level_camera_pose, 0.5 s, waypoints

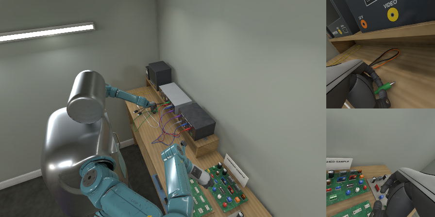R 133 721 380, 11 98 18, 85 0 -53, 11, tips 17 28 106, 18 66 108, 7 43 74. L -98 927 1119, 33 94 -6, -16 0 -99, 1, tips 19 -34 106, 20 -55 108, 7 -45 63. Base. Camera 1743, -2 62 78, 100 4 0
R533680345511598518585500447011t500500500i500500500m500500500 L475732530533594494484500401001t500500500i500500500m500500500 B500500500

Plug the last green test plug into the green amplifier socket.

R533680345511598518585500447012t499500499i500501500 L472732533514599496481499402000t500496498i501506497
